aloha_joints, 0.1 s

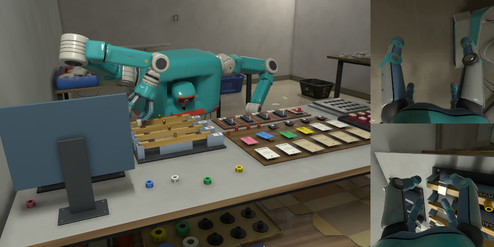R joints 115 76 -91 138 111 -104 48, 303 -318 903, -8 -48 -88, 82 47 -33, 60, tips 0 -37 123, 37 0 123, 0 37 123, -37 0 123. L joints -6 84 -51 134 -147 55 8, 147 399 545, 0 0 -100, 55 -83 0, 126, tips 0 73 123, 73 0 123, 0 -73 123, -73 0 123. Torso joints 283. Base. Camera 1358 -677 1241, -83 45 -33, 49 87 -4
[-0.113, 1.470, -0.894, 2.344, -2.573, 0.960, 0.135, 1.00, 0.000, 0.073, 0.123, 0.073, 0.000, 0.123, 0.000, -0.073, 0.123, -0.073, 0.000, 0.123, 2.006, 1.320, -1.597, 2.407, 1.929, -1.822, 0.831, 0.47, 0.000, -0.037, 0.123, 0.037, 0.000, 0.123, 0.000, 0.037, 0.123, -0.037, 0.000, 0.123, 0.283, 0.000, 0.000, 0.000]

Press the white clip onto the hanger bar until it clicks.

[-0.113, 1.470, -0.894, 2.345, -2.574, 0.961, 0.136, 1.00, 0.000, 0.073, 0.123, 0.073, 0.000, 0.123, 0.000, -0.073, 0.123, -0.073, 0.000, 0.123, 1.999, 1.398, -1.567, 2.382, 1.920, -1.797, 0.739, 0.48, 0.000, -0.036, 0.123, 0.037, 0.000, 0.123, 0.000, 0.037, 0.123, -0.037, 0.000, 0.123, 0.283, 0.000, 0.000, 0.000]
